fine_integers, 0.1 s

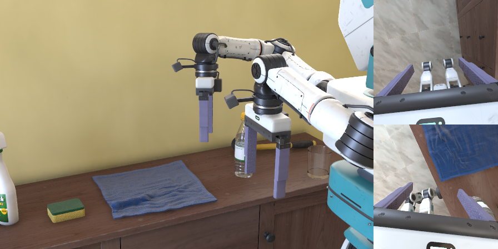R 338 -428 221, 5 16 -99, -47 -87 -17, 128. L 372 -13 256, 0 0 -100, 0 -100 0, 128. Camera 990 1088 835, -34 -88 -34, -93 36 0
33805,-42817,22070,-28786,7256,-168,12800,37245,-1285,25648,31405,20,0,12800

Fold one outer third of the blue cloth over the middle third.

34952,-43321,20057,-27509,9621,236,12800,37257,-1292,25682,31405,21,-2,12800
